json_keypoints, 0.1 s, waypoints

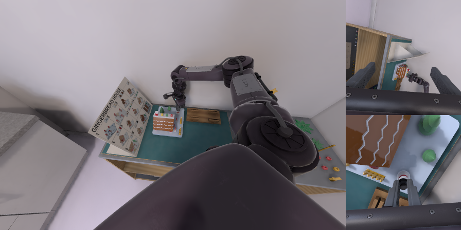R 522 -414 82, 0 0 -100, 97 -25 0, 14. L 262 439 365, 66 -56 -50, 45 -23 86, 110. Base. Head -38 52. Camera 112 -46 712, 48 -38 -79, -61 -79 0
{"right": {"points": [522.2, -413.6, 202.0, 505.9, -409.3, 82.0, 538.6, -417.9, 82.0]}, "left": {"points": [182.8, 506.2, 424.8, 291.7, 424.0, 420.8, 232.7, 454.2, 308.9]}, "base": [0.0, 0.0, 0.000], "head": [-0.662, 0.907]}

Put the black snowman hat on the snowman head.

{"right": {"points": [522.4, -413.8, 201.8, 503.3, -408.6, 81.8, 541.7, -418.8, 81.8]}, "left": {"points": [183.1, 506.2, 424.9, 291.1, 422.9, 421.1, 232.7, 453.8, 309.2]}, "base": [0.6, 0.7, 0.000], "head": [-0.657, 0.907]}
